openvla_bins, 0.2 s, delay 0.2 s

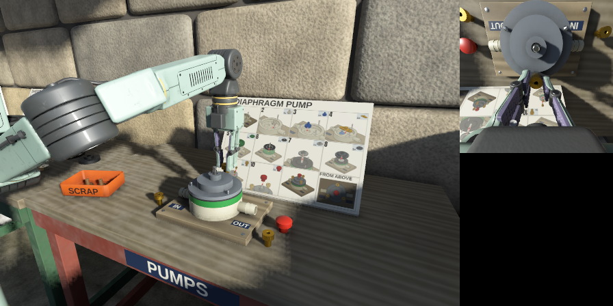R -11 22 698, 1 95 32, -89 -14 44, 22. Base. Camera 372, -1 -95 -33

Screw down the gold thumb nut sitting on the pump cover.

128 128 128 129 214 157 35 128 128 128
